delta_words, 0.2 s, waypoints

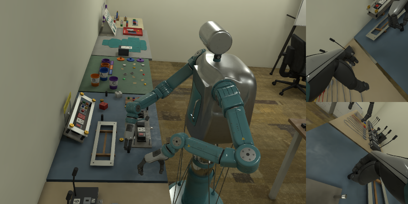R -44 983 1215, 0 100 0, -20 0 -98, 7, tips 16 35 124, 21 57 125, 4 57 125. L 75 901 949, 0 100 0, 100 0 7, 73, tips 15 -3 124, 21 -91 126, 4 -91 125. Base. Camera 1023, 4 49 87, 100 -9 0

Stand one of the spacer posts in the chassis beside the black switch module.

R up 13 close 7t501508498i500494498m500496498 Lt500500500i500500500m500500500 B500500500
